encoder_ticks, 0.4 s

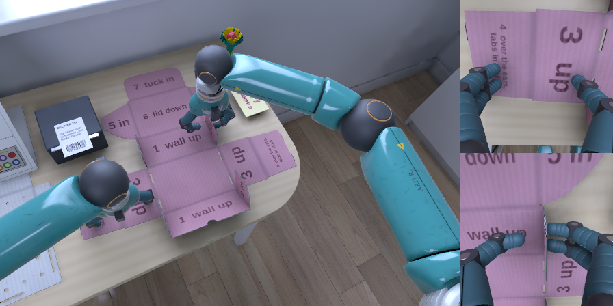R joints 113 41 -72 65 -95 88 -40, 647 -89 27, 6 0 -100, -2 -100 0, 25, tips 0 -23 130, 12 19 131, -12 19 131. L joints 105 66 -71 114 -102 84 -18, 517 159 19, 17 2 -99, -2 -100 -2, 94, tips 0 56 146, 12 -54 147, -12 -55 146. Torso joints 318. Base. Camera 238 109 746, 39 -27 -88, -40 -91 11
3339,2510,1229,2787,963,3046,1595,25,0,-23,130,12,19,131,-12,19,131,3239,2797,1241,3343,891,3009,1839,94,0,56,146,12,-54,147,-12,-55,146,318,0,0,2048

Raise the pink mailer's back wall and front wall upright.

3337,2516,1229,2786,965,3046,1588,12,0,-17,129,12,11,131,-12,12,131,3226,2789,1227,3337,873,3000,1837,79,0,55,146,12,-55,147,-12,-47,149,317,0,0,2048
